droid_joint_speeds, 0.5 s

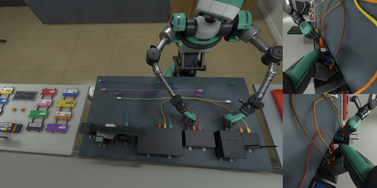R joints 100 37 -99 70 113 -28 -89, 733 -122 46, 71 -3 -70, -1 100 -5, 2, tips 16 35 123, 17 59 125, 7 45 62, -10 43 56, -22 42 51. L joints 101 37 -100 68 119 -29 -94, 735 127 48, 71 1 -71, 2 100 4, 1, tips 17 -37 124, 16 -61 126, 7 -45 63, -10 -43 56, -22 -42 51. Torso joints 168. Base. Camera 905 -356 939, -41 -10 -91, -7 99 -8

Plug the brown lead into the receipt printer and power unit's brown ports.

[0.01, -0.04, 0.02, -0.07, 0.04, -0.10, 0.01, 1.00, 0.000, 0.000, 0.000, 0.000, 0.000, 0.000, 0.000, 0.000, 0.000, 0.000, 0.000, 0.000, 0.000, 0.000, 0.000, 0.02, -0.04, 0.00, -0.06, 0.01, -0.08, 0.04, 1.00, 0.000, 0.000, 0.000, 0.000, 0.000, 0.000, 0.000, 0.000, 0.000, 0.000, 0.000, 0.000, 0.000, 0.000, 0.000, 0.000, 0.000, 0.000, 0.000]
